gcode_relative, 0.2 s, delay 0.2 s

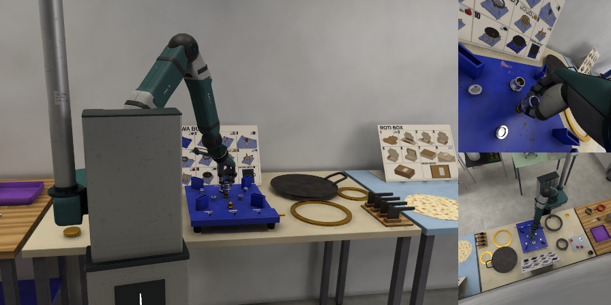R 354 -389 918, 0 0 -100, 58 -81 0, 21, tips 15 27 125, 24 61 125, 7 65 126. Base. Camera -1115 62 1464, 92 -29 -26, -29 -96 3

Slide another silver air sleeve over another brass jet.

G91 G1 X-0.2 Y0.4 Z-7.7 A0.0 B0.0 C0.0 S5.8
